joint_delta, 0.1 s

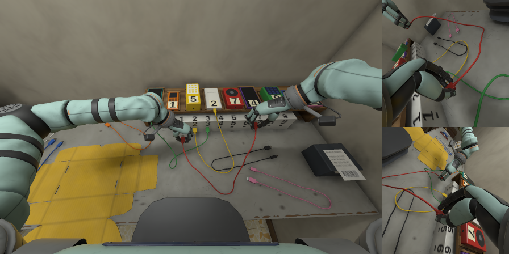R joints 72 94 -64 126 135 -60 -20, 379 -220 192, 0 0 -100, 22 98 0, 8, tips 12 28 104, 20 49 105, 6 49 105. L joints 72 52 -71 116 100 -58 3, 386 29 84, 0 0 -100, -3 100 0, 11, tips 12 -25 105, 20 -49 105, 4 -49 105. Torso joints 266. Base. Head 0 48. Camera 123 -1 534, 59 0 -81, 0 -100 0

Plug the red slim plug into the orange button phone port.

R501498500499499499502492t501516494i499492497m499493497 L500502501499503500498489t502478492i498510496m500510495 B500500500
